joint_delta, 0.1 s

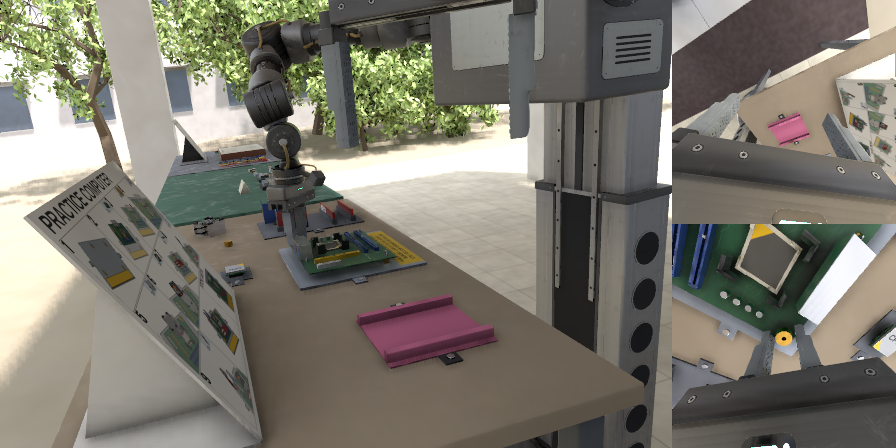R joints 89 44 -123 117 -60 -16 -148, 411 -307 39, 0 0 -100, 79 61 0, 29. L joints 127 44 -127 103 -75 23 8, 511 370 303, 0 0 -100, 69 -73 0, 110. Torso joints 779. Base. Camera 704 664 334, -36 -90 -26, -91 40 -11

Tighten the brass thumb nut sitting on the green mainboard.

R501500499501501500469485 B500500500
